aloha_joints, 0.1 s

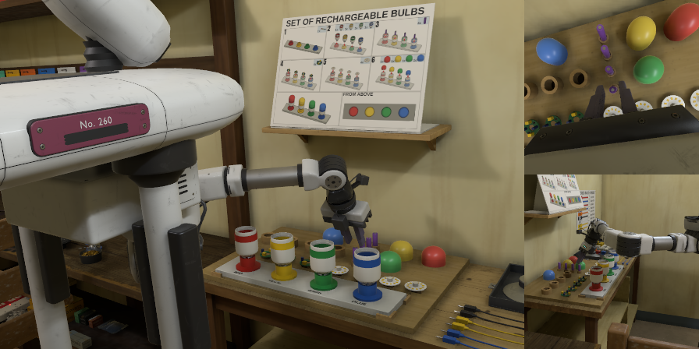R joints -47 91 87 107 112 79 -62, 824 -59 890, 46 0 -89, -1 -100 0, 26. Torso joints 579. Base. Camera -325 -634 1378, 78 58 -23, 58 -81 -6
[-0.812, 1.592, 1.515, 1.865, 1.957, 1.383, -1.080, 0.23, 0.579, 0.000, 0.000, 0.000]

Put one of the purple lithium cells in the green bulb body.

[-0.815, 1.575, 1.537, 1.871, 1.980, 1.368, -1.087, 0.23, 0.579, 0.000, 0.000, 0.000]
